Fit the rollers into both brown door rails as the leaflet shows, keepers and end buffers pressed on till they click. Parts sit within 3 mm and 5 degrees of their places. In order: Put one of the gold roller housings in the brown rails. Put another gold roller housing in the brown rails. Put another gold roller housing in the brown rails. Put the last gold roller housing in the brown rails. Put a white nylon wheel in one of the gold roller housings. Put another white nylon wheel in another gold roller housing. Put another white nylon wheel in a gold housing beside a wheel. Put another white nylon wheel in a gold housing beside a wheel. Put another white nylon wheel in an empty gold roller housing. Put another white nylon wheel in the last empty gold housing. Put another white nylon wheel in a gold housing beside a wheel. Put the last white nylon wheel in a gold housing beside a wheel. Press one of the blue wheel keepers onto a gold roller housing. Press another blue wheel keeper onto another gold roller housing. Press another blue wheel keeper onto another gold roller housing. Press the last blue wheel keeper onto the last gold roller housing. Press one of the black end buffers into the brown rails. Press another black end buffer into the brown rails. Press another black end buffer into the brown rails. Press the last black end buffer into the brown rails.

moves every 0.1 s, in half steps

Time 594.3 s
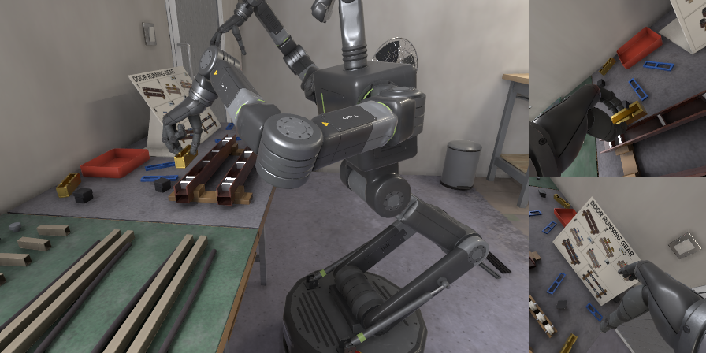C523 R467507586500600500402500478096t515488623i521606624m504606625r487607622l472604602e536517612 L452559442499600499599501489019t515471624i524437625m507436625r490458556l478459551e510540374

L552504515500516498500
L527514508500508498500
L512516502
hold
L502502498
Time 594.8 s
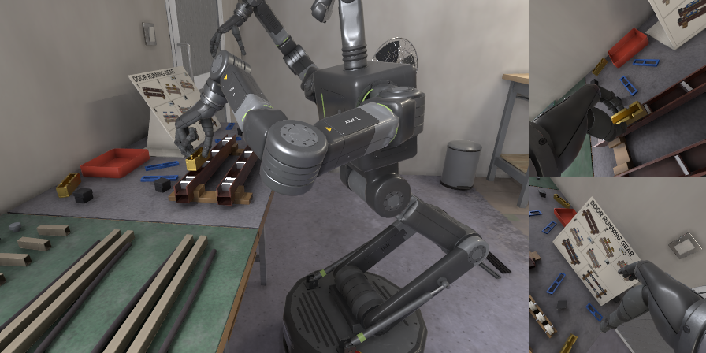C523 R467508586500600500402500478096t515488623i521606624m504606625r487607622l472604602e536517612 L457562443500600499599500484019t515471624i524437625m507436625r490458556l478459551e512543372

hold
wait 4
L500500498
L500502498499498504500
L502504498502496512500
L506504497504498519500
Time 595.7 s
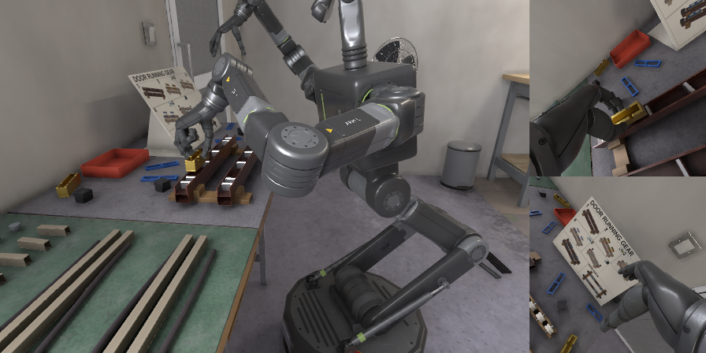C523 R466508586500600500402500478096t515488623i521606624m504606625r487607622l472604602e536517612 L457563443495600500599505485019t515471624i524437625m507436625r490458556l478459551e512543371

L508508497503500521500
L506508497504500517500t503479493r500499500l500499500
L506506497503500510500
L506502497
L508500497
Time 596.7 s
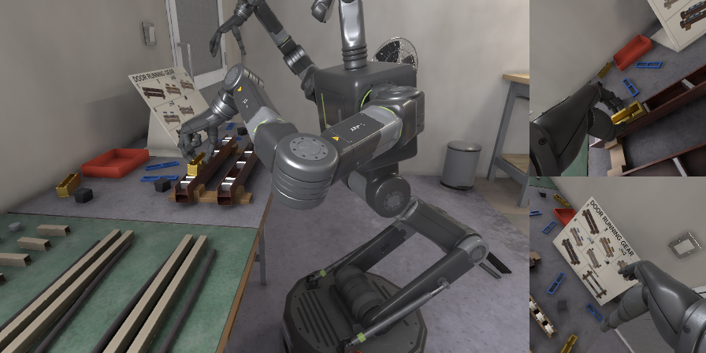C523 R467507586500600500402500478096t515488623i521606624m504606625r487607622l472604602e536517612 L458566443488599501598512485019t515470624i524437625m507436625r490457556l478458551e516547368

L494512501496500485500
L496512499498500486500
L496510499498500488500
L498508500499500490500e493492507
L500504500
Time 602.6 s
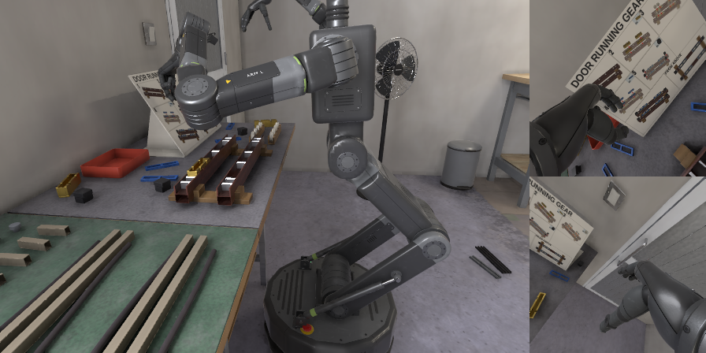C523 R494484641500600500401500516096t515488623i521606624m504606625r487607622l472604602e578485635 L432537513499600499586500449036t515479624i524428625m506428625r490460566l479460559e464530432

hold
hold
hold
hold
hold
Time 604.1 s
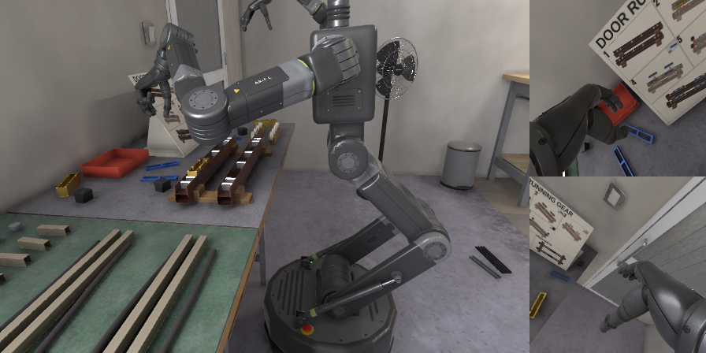C523 R494484640500600500401500516096t515488623i521606624m504606625r487607622l472604602e578485635 L419545487499600500595501469036t515479624i524428625m506428625r490460566l479460559e471534416

L433534412500474500500
L427534417500474500500
L422534423500474500500
L418532424500474500500e503496494
L413534428500474500500e495494503
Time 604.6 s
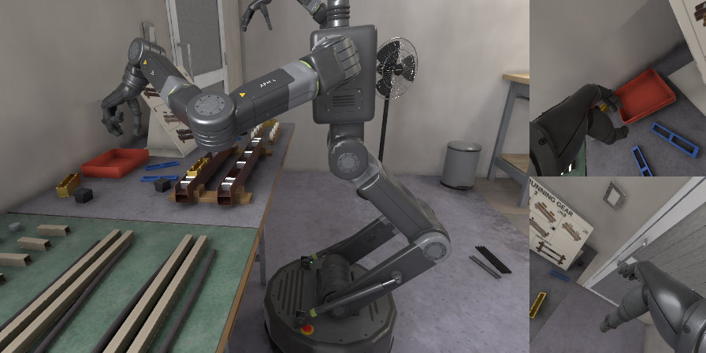C523 R494484641500600500401500516096t515488623i521606624m504606625r487607622l472604602e578485635 L401554468501600500600499490036t515479624i524428625m506428625r490460566l479460559e474536411

L412532431500476502500
L410532433500476502500
L410530435500474502500
L412530437500474502500
L417530440500476502500
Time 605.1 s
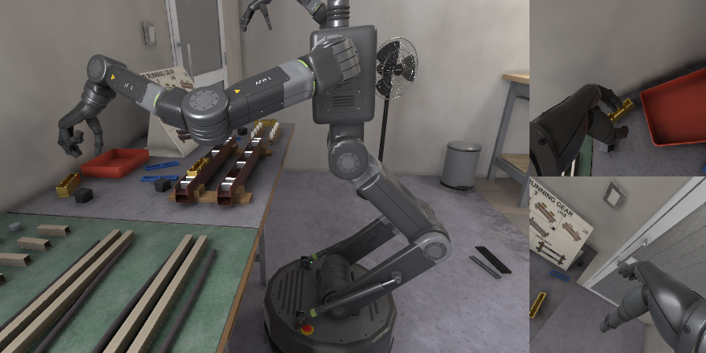C523 R494484641500600500401500516096t515488623i521606624m504606625r487607622l472604602e578485635 L379562451501600500599499511036t515479624i524428625m506428625r490460566l479460559e471534417

L436532451500482502500
L458532468500488502500
L478528485
L491520495
L500510498
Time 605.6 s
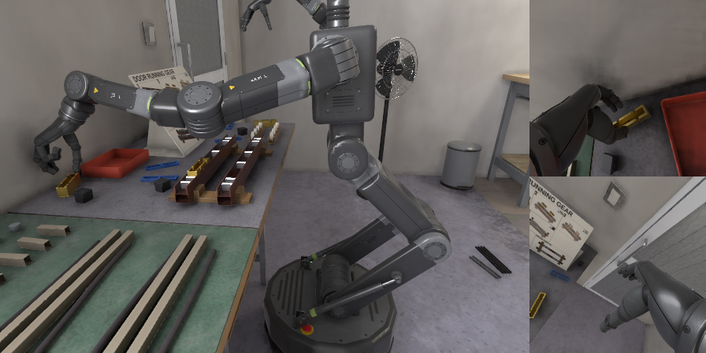C523 R494484641500600500401500516096t515488623i521606624m504606625r487607622l472604602e578485635 L369570444501600500598499521036t515479624i524428625m506428625r490460566l479460559e467532424

hold
hold
hold
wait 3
L500510498
L500520498500498500500
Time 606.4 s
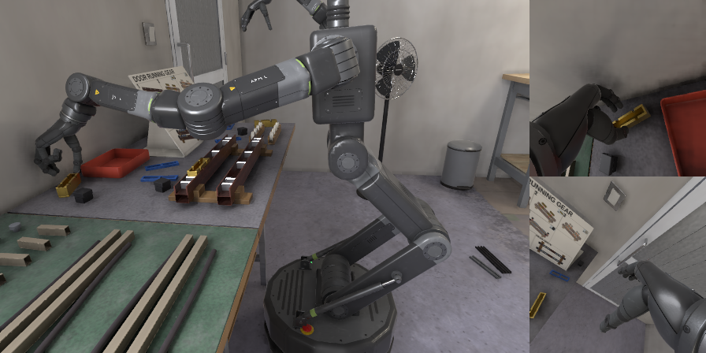C523 R494484641500600500401500516096t515488623i521606624m504606625r487607622l472604602e578485635 L369571444500600500598500521036t515479624i524428625m506428625r490460566l479460559e468533424

L500528498
L500526498t500497500i500502500m500503500
L500522498t500495500i500504500m500505500
L500516500t500495500i500504500
L500508500t500495500i500504500m500505500
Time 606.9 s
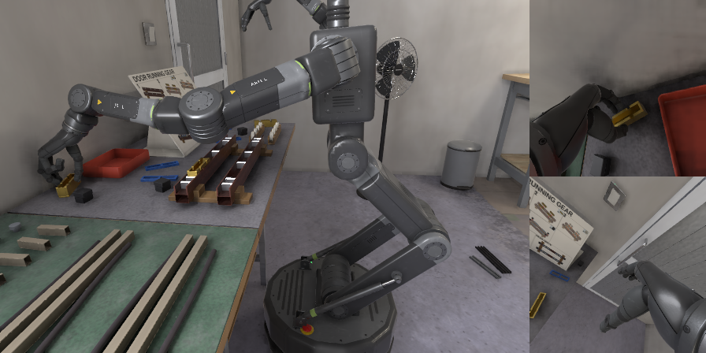C523 R494484641500600500401500516096t515488623i521606624m504606625r487607622l472604602e578485635 L369577444500600500598500522030t515476624i524431625m506431625r490460566l479460559e468536425

L502504498t500496500i500504500m500505500
Lt500496500i500504500m500505500
Lt500501500i500504500m500505500
Li500505500m500499500
Lt500494499i499501500m500502499
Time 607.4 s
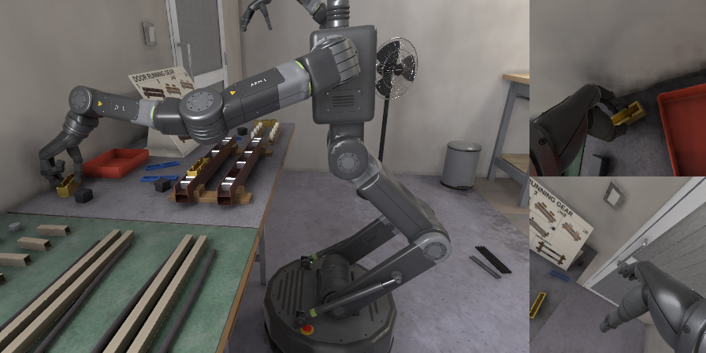C523 R494484641500600500401500516096t515488623i521606624m504606625r487607622l472604602e578485635 L369578444500600500598500521023t515474625i524436625m506436626r490460566l479460559e468536425

Lt501484496i499503499m500505498r500499498l500500498
L500496498t502476493i498507497m499510496r500500497
L500484498i499509497l501500497
L505468495500502500500i499511496m499512495r500500497
L523454481500506502500i499511497r500500497l501499498
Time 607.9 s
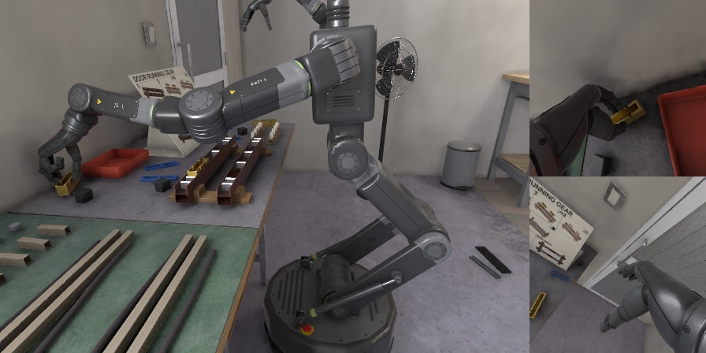C523 R494484641500600500401500516096t515488623i521606624m504606625r487607622l472604602e578485635 L369575444500600500598500521019t515470624i524436625m506436625r491460563l479460556e468535425

L543448464500512500500l500500498e526494429
L562450448500516500500r499500497l500500498e541498409
L571454441502520500500e550498404
L577458438502520500500r500499497l500499498e555498407
L577460438500520498500e560492413
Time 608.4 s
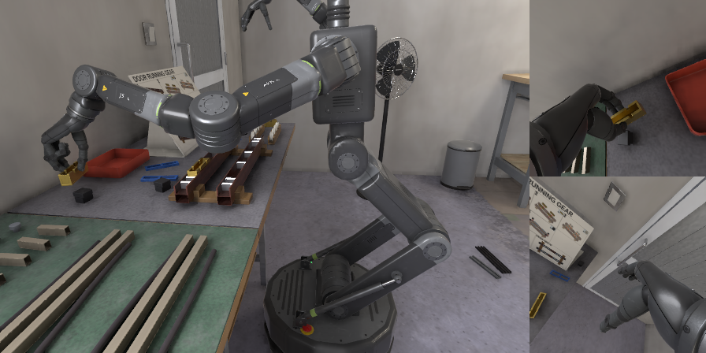C523 R494484640500600500401500516096t515488623i521606624m504606625r487607622l472604602e578485635 L381565434499600500600501510019t515470624i524436625m506436625r490460559l479460554e478535404

L570462443500520498500e557488425
L561466450500518498500r500499498l500499498e551484436
L548474462500512498500
L532482474500508498500
L516490488r499498499
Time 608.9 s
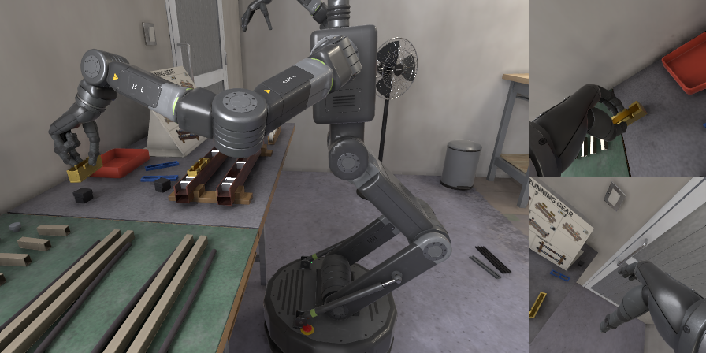C523 R494484640500600500401500516096t515488623i521606624m504606625r487607622l472604602e578485635 L397557422500600499600500496019t515470624i524436625m506436625r490458556l478458551e489532391

hold
hold
hold
L500498498
hold
B498495500
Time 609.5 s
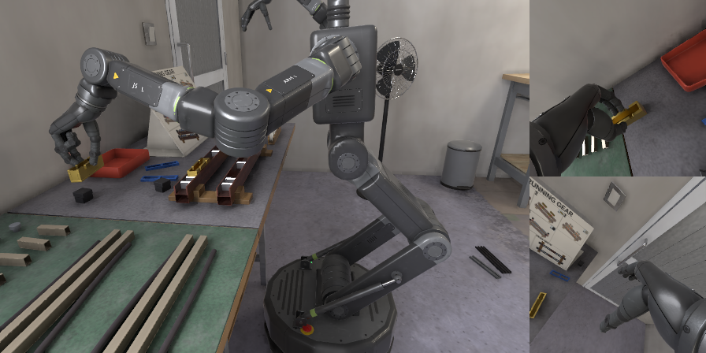C523 R494484640500600500401500516096t515488623i521606624m504606625r487607622l472604602e578485635 L397557422500600500600500495019t515470624i524436625m506436625r490457556l478458551e490532390

B494487500
B489478500
B485469500
B481460500
L503494505500500502500 B478452500
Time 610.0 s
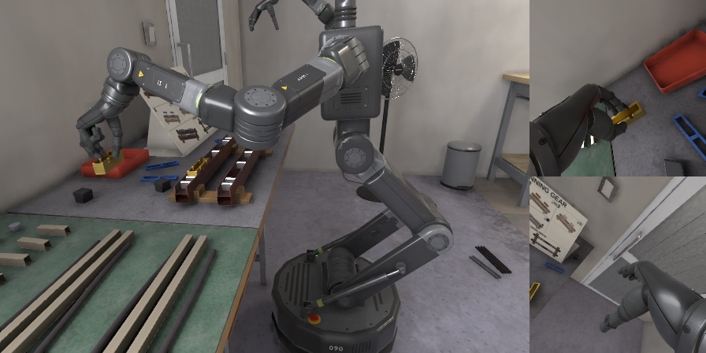C523 R502484651500600500401500516096t515488623i521606624m504606625r487607622l472604602e586485647 L405557433501600500600499495019t515470624i524436625m506436625r490457556l478458551e498532402

B475447500
B473443500
B471440500
B470437500
B470437500
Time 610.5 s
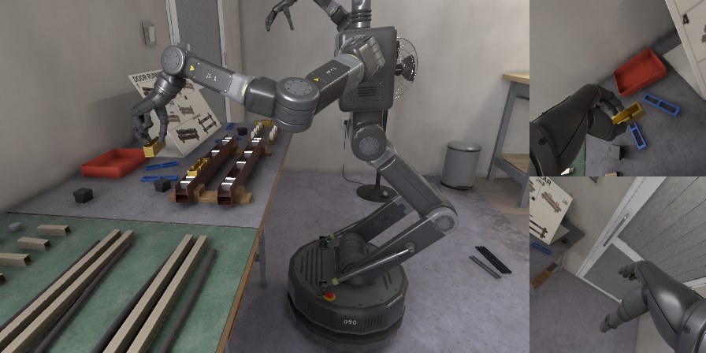C523 R523484683500600500401500516096t515488623i521606624m504606625r487607622l472604602e605485675 L427557464500600500600500495019t515470624i524436625m506436625r490457556l478458551e517532429

B471437500
B472439500
Lt501479493m500511496 B473443500
B475447500
B479454500
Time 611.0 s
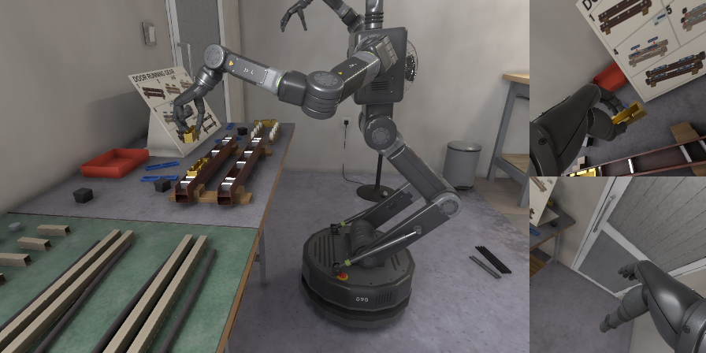C523 R541484709500600500401500516096t515488623i521606624m504606625r487607622l472604602e624485703 L444557490500600500600500495019t515470624i524436625m506436625r490457556l478458551e537532458

B482462500
B485470500
B490479500
B495488500
hold
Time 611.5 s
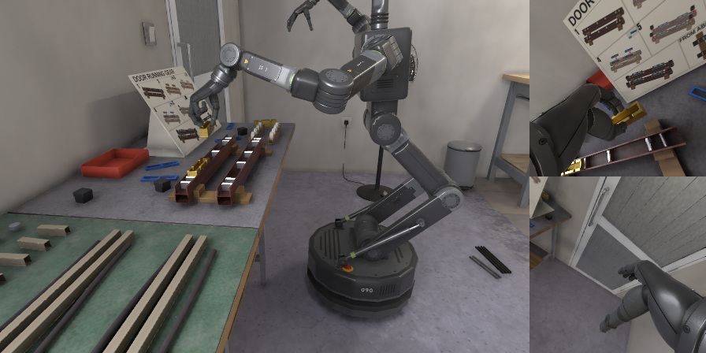C523 R550484722499600500401499516096t515488623i521606624m504606625r487607622l472604602e633485716 L453557503499600500600500495019t515470624i524436625m506436625r490457556l478458551e546532471

hold
hold
hold
hold
hold
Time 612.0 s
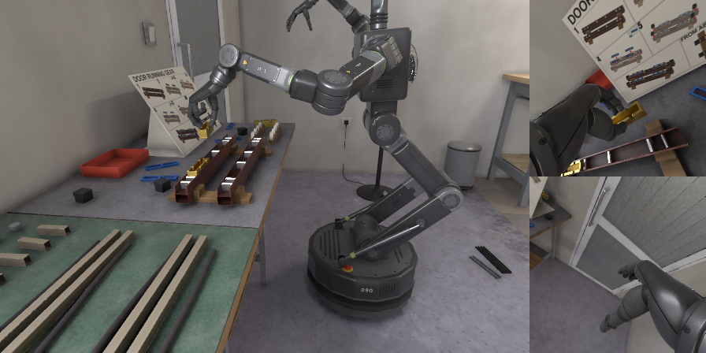C523 R549484721500600500401500516096t515488623i521606624m504606625r487607622l472604602e633485716 L453557503500600500600500495019t515470624i524436625m506436625r490457556l478458551e545532471

hold
hold
hold
L514498490500504500500
L527498477500508500500
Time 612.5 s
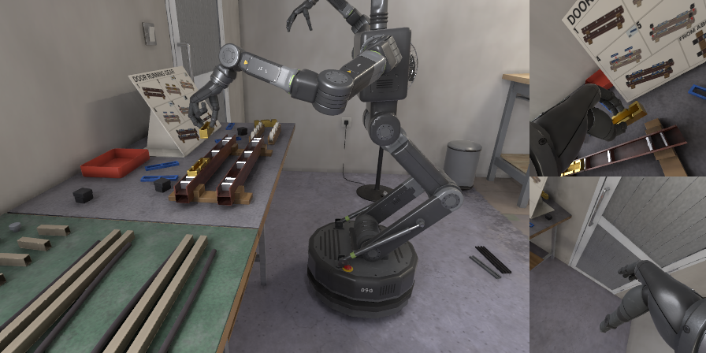C523 R549484721500600500401500516096t515488623i521606624m504606625r487607622l472604602e633485716 L453557503500600500600500494019t515470624i524436625m506436626r490457556l478458551e546532470

L548498460500512500500
L557500451502514500500
L553510455502514500500
L537518467500510500500
L518522484500506498500
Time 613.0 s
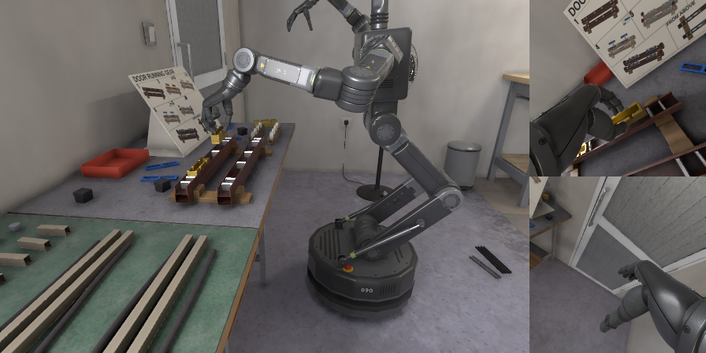C523 R550484721500600500401500516096t515488623i521606624m504606625r487607622l472604602e633485716 L465560493499600500599501484019t515470624i524436625m506436626r490457556l478458551e559529461

L507518495
L500512500
hold
hold
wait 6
L498498502
